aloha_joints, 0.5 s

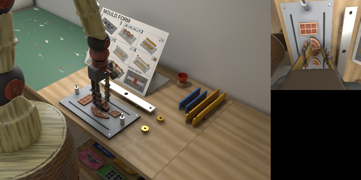R joints -53 10 44 107 1 18 -79, 283 336 43, -1 0 -100, 75 66 0, 38. Torso joints 255. Base. Camera 319 -649 834, 8 79 -60, 100 -10 1
[-0.922, 0.179, 0.775, 1.865, 0.013, 0.323, -1.384, 0.29, 0.255, 0.000, 0.000, 0.000]

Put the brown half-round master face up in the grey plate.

[-0.922, 0.191, 0.780, 1.857, 0.011, 0.314, -1.382, 0.24, 0.255, 0.000, 0.000, 0.000]
